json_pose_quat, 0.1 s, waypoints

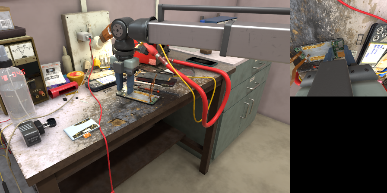R 447 802 20, 2 4 -100, 47 88 5, 36. Camera -235 701 357, 88 3 -48, 3 -100 -1
{"arm": {"position": [0.447, 0.802, 0.020], "rotation": [0.005, 0.241, 0.970, 0.023], "gripper": 0.036}}

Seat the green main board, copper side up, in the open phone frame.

{"arm": {"position": [0.447, 0.801, 0.018], "gripper": 0.042}}
